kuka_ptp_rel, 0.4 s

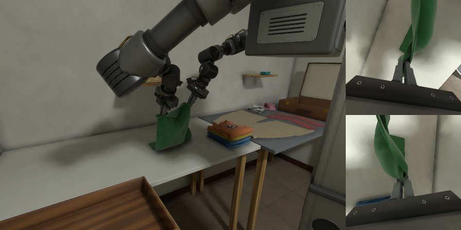R joints 74 22 -103 105 -59 -43 74, 526 -98 1000, 44 14 -89, 90 -4 44, 6. L joints 48 28 -67 107 -62 -55 43, 526 100 999, 49 -24 -84, -86 0 -51, 6. Torso joints 944. Base. Camera -75 661 1234, 66 -69 -29, -72 -69 0

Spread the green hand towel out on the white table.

R: PTP_REL {A1 -3.70, A2 -3.34, A3 -1.98, A4 2.76, A5 -11.33, A6 -9.57, A7 21.17}
R: GRIP(4.8)
L: PTP_REL {A1 0.43, A2 -0.85, A3 -2.86, A4 -5.15, A5 6.19, A6 4.14, A7 -14.88}
L: GRIP(7.5)
